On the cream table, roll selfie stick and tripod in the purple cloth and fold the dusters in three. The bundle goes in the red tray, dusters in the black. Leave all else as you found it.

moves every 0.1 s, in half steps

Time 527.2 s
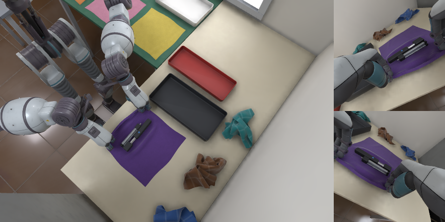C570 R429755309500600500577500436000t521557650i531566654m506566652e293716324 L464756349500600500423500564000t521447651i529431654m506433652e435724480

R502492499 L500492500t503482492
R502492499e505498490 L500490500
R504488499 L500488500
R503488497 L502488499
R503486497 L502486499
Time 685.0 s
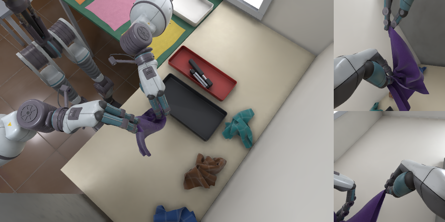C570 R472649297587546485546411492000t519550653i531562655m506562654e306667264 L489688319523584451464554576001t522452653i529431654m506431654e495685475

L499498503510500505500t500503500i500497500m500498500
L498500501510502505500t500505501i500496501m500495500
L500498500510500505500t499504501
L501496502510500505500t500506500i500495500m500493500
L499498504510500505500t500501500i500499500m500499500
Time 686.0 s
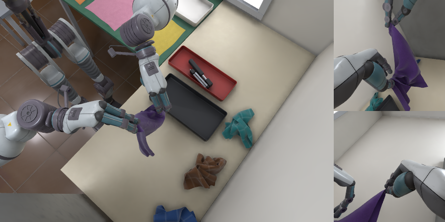C570 R472649297587546485546411492000t519550653i531562655m506562654e306667264 L489687326516592465460539583022t521463653i529421655m506421654e501677474

L500492536508500504500t500501500i500499500m500499500
L501496532502498506500t500505500i500495500m500495500
L498502524497494510500t500507500i500493500m500493500
L498510520488488515500t500510500i500490500m500490500
L496514514483484517500t500511500i500489500m500489500
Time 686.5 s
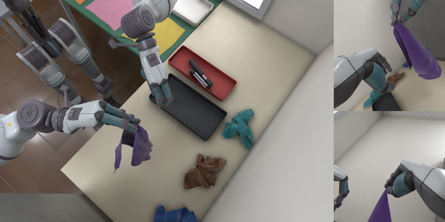C570 R472649296587546485546411492000t519550653i531562655m506562654e306667264 L488687333511592463453538580042t521473653i530411655m506411654e500675482

L496518512479482518500t500511500i500489500m500489500
L495518510479482518500
L497518510479482518500e461534533
L497518510479482518500e458534530
L495518510479482518500e453538529
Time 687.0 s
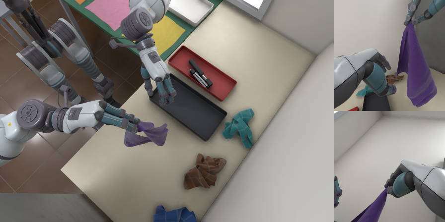C570 R472649297587546485546411492000t519550653i531562655m506562654e306667264 L487691335504586449437542565060t521482653i530402655m505402654e491683490

L495518510478480516500e448542527
L495520510478480516500e445546524
L495520510479482518500
L495520510479482518500
L495518510478482516500
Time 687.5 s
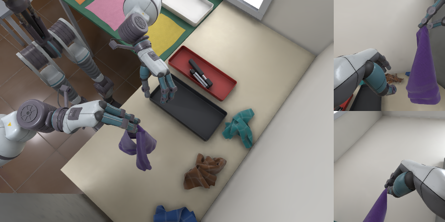C570 R472649297587546485546411492000t519550653i531562655m506562654e306667264 L486695336500575434421541546060t521482653i530402655m505402654e477694497

L493520509478482516500
L493520509479482518500
L494520508479482518500
L494520508479480518500e417548506
L494520508479480518500
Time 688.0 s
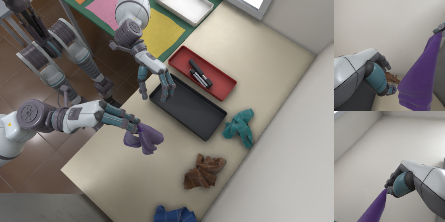C570 R472649297587546485546411492000t519550653i531562655m506562654e306667264 L484699338501562421410534526060t521482653i530402655m505402654e458706500

L493518509478482516500
L493520509478482516500
L493520509479482518500
L494520508479480518500
L494520508479480518500e395536484
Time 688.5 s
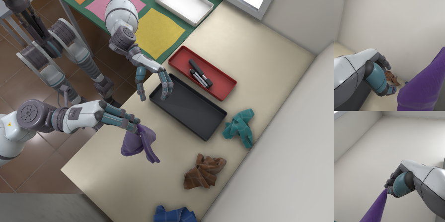C570 R472649297587546485546411492000t519550653i531562655m506562654e306667264 L483704340506545411402521503060t521482653i530402655m505402654e433717499

L492520507479482518500e394532482
L493518509478482516500e395528478
R500502500e500492494 L493522509479482518500e389526474
Re501492496 L493520509479482518500e391520468
L493512505482484515500e409514471
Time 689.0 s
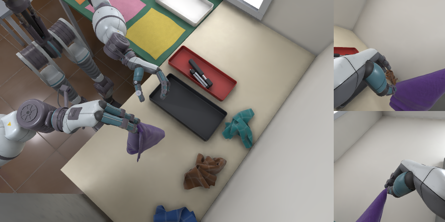C570 R472648297588546485545411492000t519550653i531562655m506562654e306666263 L481708342514529405401504486060t521482653i530402655m505402654e407723493

L495514504487488511500
hold
hold
hold
L500500500
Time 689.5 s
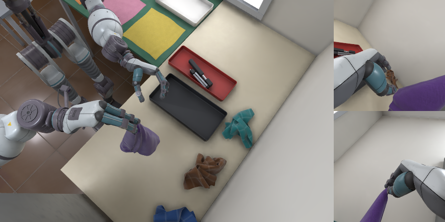C570 R472649297587546485546411492000t519550653i531562655m506562654e306666263 L481709343517526405402500482060t521482653i530402655m505402654e399724490

hold
hold
hold
L500498500
hold
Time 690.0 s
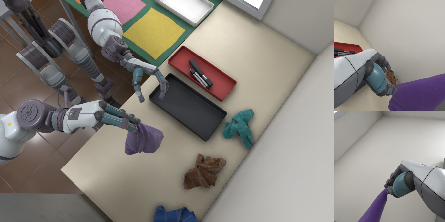C570 R472649297587546485546411492000t519550653i531562655m506562654e306666263 L481709342517526405402500482060t521482653i530402655m505402654e399724490

hold
hold
hold
hold
hold
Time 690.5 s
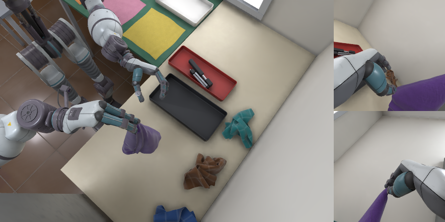C570 R472649297587546485546411492000t519550653i531562655m506562654e306666263 L481709342517526405402500482060t521482653i530402655m505402654e399724490

hold
hold
hold
hold
hold
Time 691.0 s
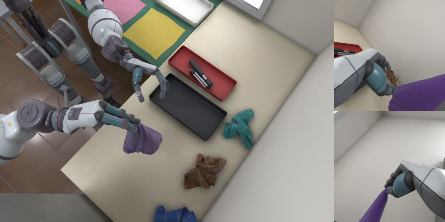C570 R472649297587546485546411492000t519550653i531562655m506562654e306666263 L481709342517526405402500482060t521482653i530402655m505402654e399724490

hold
hold
hold
hold
hold
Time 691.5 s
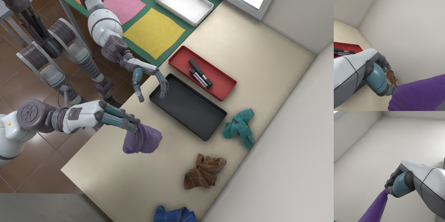C570 R472649297587546485546411492000t519550653i531562655m506562654e306666263 L481709342517526405402500482060t521482653i530402655m505402654e399724490

hold
hold
hold
hold
hold
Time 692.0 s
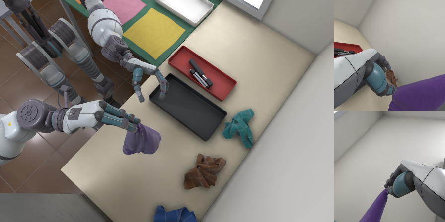C570 R472649297587546485546411492000t519550653i531562655m506562654e306666263 L481709342517526405402500482060t521482653i530402655m505402654e399724490

hold
hold
hold
hold
hold
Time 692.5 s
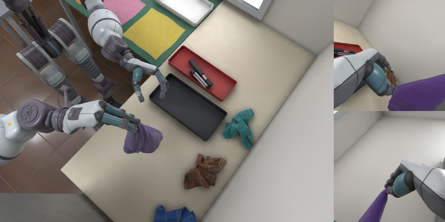C570 R472649297587546485546411492000t519550653i531562655m506562654e306666263 L481709342517526405402500482060t521482653i530402655m505402654e399724490

hold
hold
hold
hold
hold
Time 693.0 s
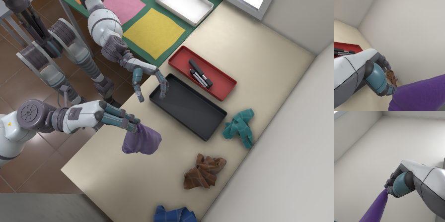C570 R472649297587546485546411492000t519550653i531562655m506562654e306666263 L481709342517526405402500482060t521482653i530402655m505402654e399724490

hold
hold
hold
hold
hold
